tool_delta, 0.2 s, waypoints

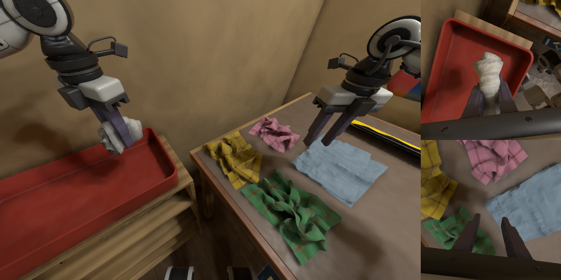R 326 305 301, 0 100 0, 100 0 1, 45. L -233 267 267, 0 100 0, 91 0 -42, 21. Base. Head 0 45. Camera 1228, 0 71 71, 100 0 0

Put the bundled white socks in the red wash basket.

L500500500500500500496 B500500507 E501500
